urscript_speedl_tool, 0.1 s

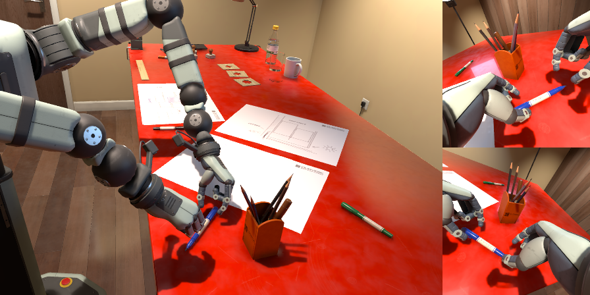R -31 463 493, 16 91 38, 91 1 -40, 17, tips 12 19 104, 13 59 105, 5 37 63, -9 34 56. L 13 490 581, -23 82 -52, -92 -1 40, 21, tips 12 -16 104, 12 -63 105, 5 -36 62, -8 -34 55. Camera 525, 4 50 87, 100 -7 0

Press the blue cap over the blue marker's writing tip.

speedl(in_tool([0.058, -0.008, 0.112, 0.00, 0.00, 0.05]), a=5) # right
rq_move(203) # right
set_thumb([0.000, 0.000, 0.000]) # right
set_index([0.000, 0.000, 0.000]) # right
set_middle([0.000, 0.000, 0.000]) # right
set_ring([0.000, 0.000, 0.000]) # right
speedl(in_tool([-0.044, 0.006, -0.022, 0.07, 0.52, 0.03]), a=5) # left
rq_move(189) # left
set_thumb([0.000, 0.000, 0.000]) # left
set_index([0.000, 0.000, 0.000]) # left
set_middle([0.000, 0.000, 0.000]) # left
set_ring([0.000, 0.000, 0.000]) # left
